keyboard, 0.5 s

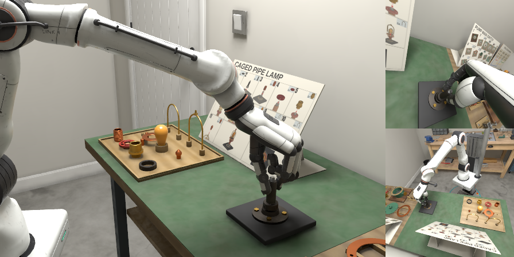R 176 455 863, 0 100 1, 99 1 -12, 0, tips 8 53 177, 35 78 179, 9 63 99, -14 59 89, -31 58 80. Camera 554, 0 35 94, 100 1 0

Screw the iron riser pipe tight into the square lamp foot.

> thumb 7 0 -2 index -7 2 -1
